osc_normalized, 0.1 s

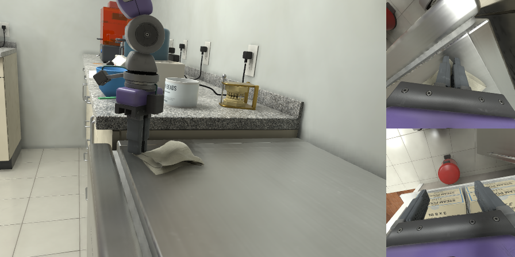R 451 52 1071, 0 0 -100, 0 100 0, 94. L 70 495 866, 1 -1 -100, -70 71 -1, 9. Camera 673 379 1082, -90 35 -26, 34 94 10

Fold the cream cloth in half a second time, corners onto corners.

[0.000, 0.000, 0.000, 0.000, 0.000, 0.000, -1.00, 0.003, -0.002, 0.025, -0.006, -0.003, 0.000, 0.80]
